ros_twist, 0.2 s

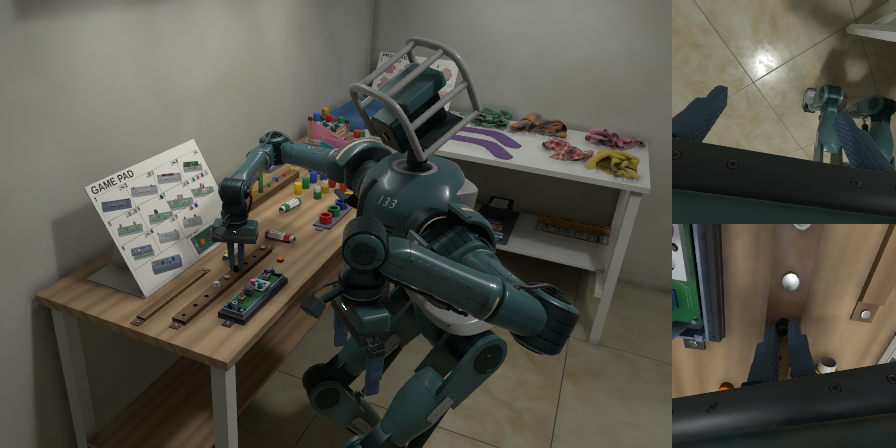R 381 -257 34, 0 0 -100, 92 -40 0, 10. L 352 432 237, 0 0 -100, 0 -100 0, 110. Base. Camera 680 1098 838, -35 -82 -44, -93 37 5

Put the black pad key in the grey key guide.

right_twist: {linear: {x: -0.006, y: 0.008, z: 0.063}, angular: {x: 0.00, y: 0.00, z: 0.04}}
right_gripper: {position: 0.007}
left_twist: {linear: {x: 0.000, y: 0.000, z: 0.000}, angular: {x: 0.00, y: 0.00, z: 0.00}}
left_gripper: {position: 0.110}
cmd_vel: {linear: {x: 0.000, y: 0.000}, angular: {z: 0.00}}
